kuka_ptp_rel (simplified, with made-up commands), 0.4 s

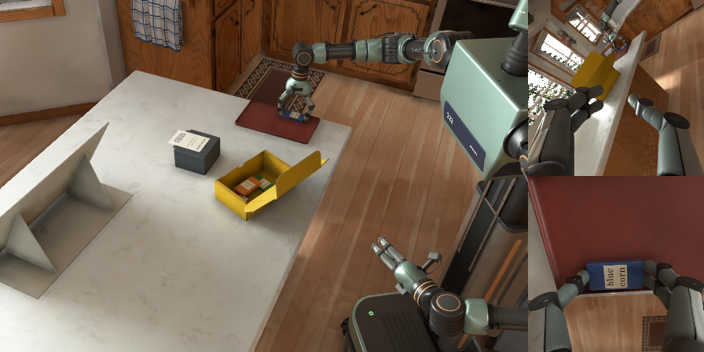R joints 0 62 82 67 -83 26, 423 -562 942, 6 9 -99, 84 -54 0, 74, tips 0 -46 146, 12 45 147, -12 45 147. L joints -23 63 113 139 -57 -58, 384 214 1088, 19 -96 -22, -63 5 -77, 34, tips 0 26 145, 12 -25 147, -12 -25 146. Torso joints 814. Base. Camera 863 970 2073, -16 -72 -67, -98 18 4

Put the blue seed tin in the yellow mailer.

R: PTP_REL {A1 -0.62, A2 3.89, A3 3.22, A4 3.50, A5 -0.45, A6 4.03}
R: GRIP(59.0)
L: PTP_REL {A1 -0.03, A2 0.04, A3 -0.01, A4 0.07, A5 0.01, A6 -0.06}
